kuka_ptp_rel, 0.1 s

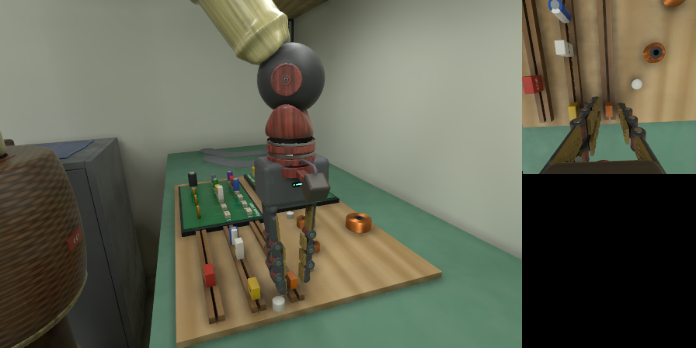R joints 23 36 28 80 0 36 -119, 614 -253 49, 0 0 -100, 99 10 0, 30. Torso joints 263. Camera 511 -604 325, 16 94 -31, 98 -18 -4

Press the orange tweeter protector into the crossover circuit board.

GRIP(0.0)
